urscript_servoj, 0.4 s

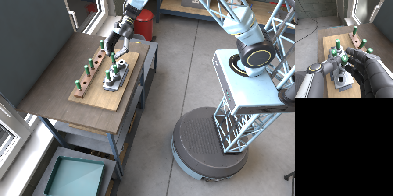R joints 8 43 -34 109 -99 -74 126, 708 -180 1007, 45 61 -65, 81 -58 0, 16, tips 0 -19 175, 30 13 177, 0 21 179, -30 14 177. Torso joints 536. Base. Camera 591 679 1771, -5 -59 -81, -100 6 2
servoj([0.1315, 0.7431, -0.5967, 1.8983, -1.7337, -1.2906, 2.1985])
rq_move(228)
set_thumb([0.000, -0.019, 0.175])
set_index([0.030, 0.013, 0.177])
set_middle([0.000, 0.021, 0.179])
set_ring([-0.030, 0.014, 0.177])
set_torso([0.536])
set_base([0.000, 0.000, 0.0000])

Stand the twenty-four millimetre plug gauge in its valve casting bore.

servoj([0.1308, 0.7434, -0.5958, 1.9018, -1.7284, -1.2852, 2.1878])
rq_move(252)
set_thumb([0.000, -0.014, 0.174])
set_middle([0.000, 0.012, 0.176])
set_ring([-0.030, 0.015, 0.177])
set_base([0.000, 0.000, 0.0001])
